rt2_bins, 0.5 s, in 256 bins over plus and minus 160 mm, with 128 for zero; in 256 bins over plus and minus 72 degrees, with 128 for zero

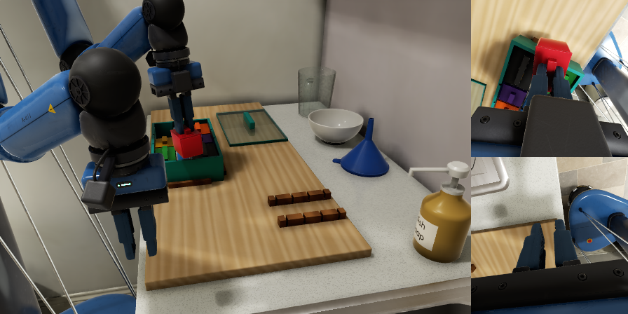R 311 -408 111, 4 -3 -100, -100 0 -4, 17. L 392 -109 159, 8 -9 -99, -96 -27 -5, 10. Base. Camera 370 -827 445, 16 88 -45, 98 -18 -2

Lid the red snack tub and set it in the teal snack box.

0 128 128 128 128 128 128 208 99 234 124 129 119 111 254 128 128 128
